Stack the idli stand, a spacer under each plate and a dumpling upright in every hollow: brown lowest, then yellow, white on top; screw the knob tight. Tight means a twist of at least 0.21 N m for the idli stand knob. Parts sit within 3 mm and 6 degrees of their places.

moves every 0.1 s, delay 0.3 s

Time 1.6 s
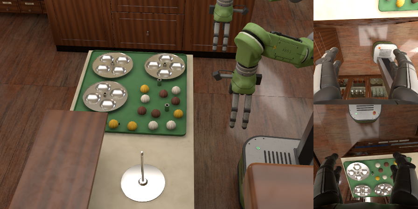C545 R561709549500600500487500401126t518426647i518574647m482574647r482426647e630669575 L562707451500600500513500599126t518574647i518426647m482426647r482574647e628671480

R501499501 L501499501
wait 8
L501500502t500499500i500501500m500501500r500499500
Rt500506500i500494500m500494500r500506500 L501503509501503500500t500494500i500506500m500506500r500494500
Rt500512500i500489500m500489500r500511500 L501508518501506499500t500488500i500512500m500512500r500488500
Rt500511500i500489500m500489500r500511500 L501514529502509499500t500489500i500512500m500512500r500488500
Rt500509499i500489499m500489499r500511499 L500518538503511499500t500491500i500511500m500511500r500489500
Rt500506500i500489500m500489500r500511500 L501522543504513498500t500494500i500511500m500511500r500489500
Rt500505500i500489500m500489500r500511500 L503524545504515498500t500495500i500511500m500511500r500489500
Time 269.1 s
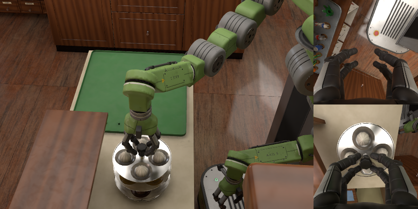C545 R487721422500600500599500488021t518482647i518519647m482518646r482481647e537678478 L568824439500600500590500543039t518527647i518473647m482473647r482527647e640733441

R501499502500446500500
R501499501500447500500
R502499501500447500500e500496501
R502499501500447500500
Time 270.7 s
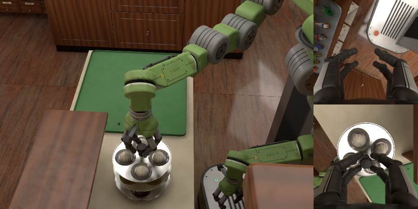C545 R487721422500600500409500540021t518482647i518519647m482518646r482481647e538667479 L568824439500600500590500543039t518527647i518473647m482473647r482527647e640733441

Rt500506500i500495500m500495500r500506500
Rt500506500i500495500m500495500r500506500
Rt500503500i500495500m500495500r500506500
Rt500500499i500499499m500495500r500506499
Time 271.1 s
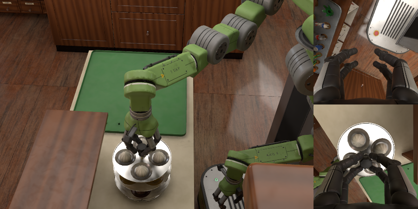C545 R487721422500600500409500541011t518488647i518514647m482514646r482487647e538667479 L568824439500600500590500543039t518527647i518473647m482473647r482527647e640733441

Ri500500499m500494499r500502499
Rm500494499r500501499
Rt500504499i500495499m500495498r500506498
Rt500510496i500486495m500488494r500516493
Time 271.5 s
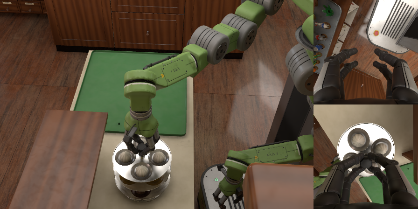C545 R487721422500600500409500541007t519489647i518512647m482511647r482491647e538667479 L568824439500600500590500543039t518527647i518473647m482473647r482527647e640733441

Rt500516493i500478490m500479489r500524488
Rt500517491i500476487m500476486r500525485
Rt499510495i500484492m500484492r500517491
Rt499509496
hold
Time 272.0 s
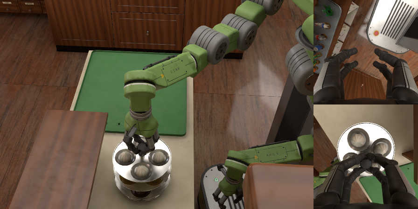C545 R487721422500600500409500541000t519493645i518509646m482507646r482495646e538667479 L568824439500600500590500543039t518527647i518473647m482473647r482527647e640733441

hold
R501498501500522500500
R501498501500545500500
R501499501500552500500t499510495i500483492m500483492r500518491
R501499501500553501500t499512494i500481490m500481490r500520489
R501498501500553501500t499513493i500479489m500478488r500522488
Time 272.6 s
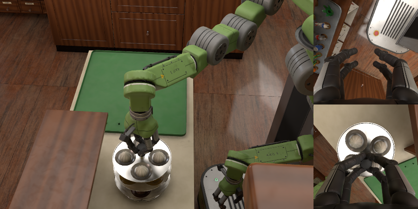C545 R487721422500600500427500569000t519494645i518509646m482507646r482495646e538669479 L568824439500600500590500543039t518527647i518473647m482473647r482527647e640733441

R501498502499553500500t499514493i500478488m500477488r500523487
R501498502499553500500
R501498502500552500500i500478488
R501499501500552500500
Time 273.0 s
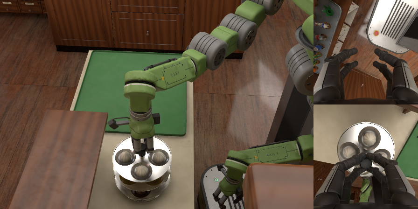C545 R487721422500600500490500599000t519494645i518509646m482507646r482495646e538672478 L568824438500600500590500543039t518527647i518473647m482473647r482527647e640733441

R501499501500553500500
R501498502500553500500
R501498502500553500500
R501499502500553500500
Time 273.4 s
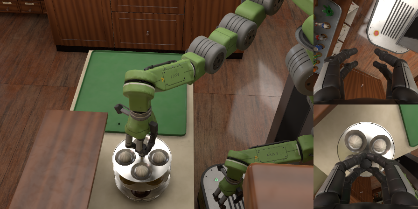C545 R487721422500600500572500569000t520495645i518508645m482506646r482495646e537676478 L568824439500600500590500543039t518527647i518473647m482473647r482527647e640733441

R501499502500549500500
R501498502501530500500
R501498502501510500500
hold
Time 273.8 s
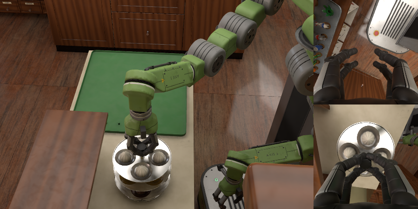C545 R487721422500600499600500498000t520495645i518508645m482506646r482495646e537679478 L568824438500600500590500543039t518527647i518473647m482473647r482527647e640733441

Rt499510495i500481491m500481490r500520490
R501498502500503500500i500483491r500519490
R501498502500522500500t499511494i500480490m500479489r500522488
R501499502500542501500t498513493i500478488m500477487r500524486
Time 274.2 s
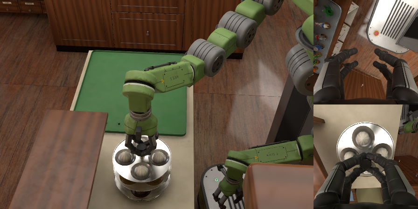C545 R487721422500600500599500488000t520495645i518508645m482506646r482495646e537678477 L568824438500600500590500543039t518527647i518473647m482473647r482527647e640733441

R501499502500551501500
R501498502500553500500
R501499502500553500500
R502499502499553500500
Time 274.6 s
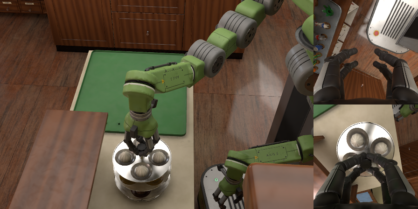C545 R486721422499600500580501440000t520495645i518508646m482506646r482495646e537679477 L568824438500600500590500543039t518527647i518473647m482473647r482527647e640733441

R502498502499553500500
R502499502500553500500
R502499502500553500500
R502498502499553500500
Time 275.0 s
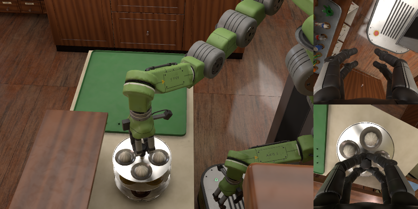C545 R486721422499600500521500402000t520495645i518508646m482506646r482495646e537680477 L568825438500600500590500543039t518527647i518473647m482473647r482527647e640733441

R502498502499553500500
R502499502500553500500
R502499502500553500500
R502498501499550500500
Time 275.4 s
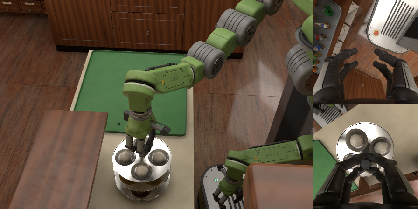C545 R486721422499600500444500417000t520495645i518508646m482506646r482495646e537680477 L568825438500600500590500543039t518527647i518473647m482473647r482527647e640733441

R502498501499531500500
hold
R502498501500501500500t499511494i500481490m500480489r500521489
Rt499508496i500485493m500484492r500517492
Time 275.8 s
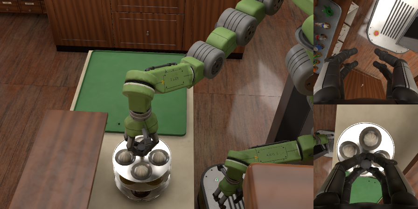C545 R486721422500600500403500478000t520495645i518508646m482506646r482495646e537680477 L568824439500600500590500543039t518527647i518473647m482473647r482527647e640733441

hold
Rt499503498i500491495m500490495r500510494
Rt499494501i500501499m500502499r500497499
Rt499488501i500509500m500510500r500488500
Rt499487502i500510501m500512501r500487501
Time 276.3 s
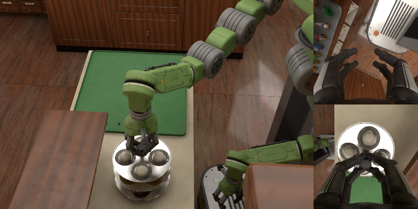C545 R486721422500600500402500481000t520495645i518508646m482507646r482495646e537680477 L568824439500600500590500543039t518527647i518473647m482473647r482527647e640733441

Rt498488501i500510501m500512501r500487501
Rt499495501i500505501m500507501
Rt499500500i500501500m500501500r500499500
R500500502500497500500t500502500
